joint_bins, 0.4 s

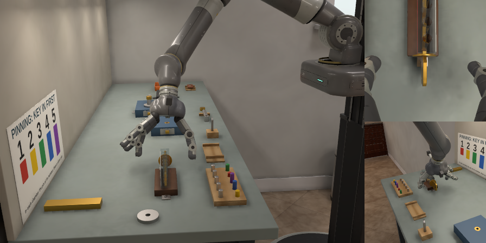R joints 11 54 18 91 20 36 -28, 697 163 66, 14 49 -86, 99 -14 8, 142, tips 0 -84 177, 30 124 157, 0 81 178, -30 122 160. Torso joints 865. Base. Camera 791 1256 504, -13 -95 -30, -99 14 -3

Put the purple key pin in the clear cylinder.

125 106 130 149 136 121 140 190 128 135 128 128 128 128 128 115 128 128 128 128 128 128 128 128
